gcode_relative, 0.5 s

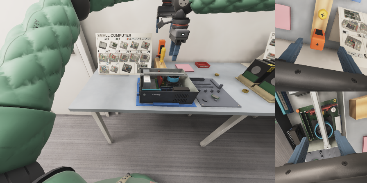R 656 -99 212, 0 0 -100, 99 11 0, 59. L 897 -55 288, -1 0 -100, -11 99 0, 80. Base. Camera 146 9 395, 74 11 -67, 15 -99 0

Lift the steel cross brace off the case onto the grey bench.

T1 G91 G1 X-0.4 Y0.9 Z-0.1
T2 G91 G1 X4.0 Y-5.9 Z1.8
